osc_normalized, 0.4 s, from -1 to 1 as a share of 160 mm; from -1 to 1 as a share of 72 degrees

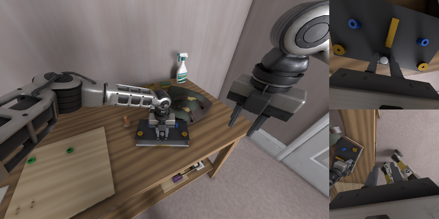R 348 -168 1086, 0 0 -100, -63 -78 0, 34. L 486 58 849, 0 0 -100, 9 -100 0, 30. Base. Head 6 40. Camera 125 9 1314, 76 8 -64, 10 -99 0

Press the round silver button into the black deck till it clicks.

[0.000, 0.000, 0.000, 0.000, 0.000, 0.000, 0.38, -0.002, 0.000, 0.101, 0.000, 0.000, 0.000, 0.45, 0.000, 0.000, 0.000, 0.000, 0.000]
